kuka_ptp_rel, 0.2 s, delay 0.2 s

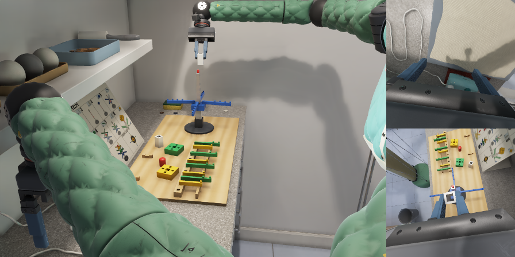R joints 70 84 -68 86 -57 91 -89, 665 -690 330, -1 58 -82, 100 2 0, 23. L joints 70 50 -68 99 78 -98 46, 808 302 244, 0 0 -100, 0 100 0, 110. Torso joints 873. Base. Camera 488 787 642, 13 -91 -40, -99 -14 -2

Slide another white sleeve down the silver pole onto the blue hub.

R: PTP_REL {A1 -0.13, A2 -0.17, A3 -0.01, A4 0.13, A5 -0.06, A6 -0.28, A7 0.16}
R: GRIP(0.0)
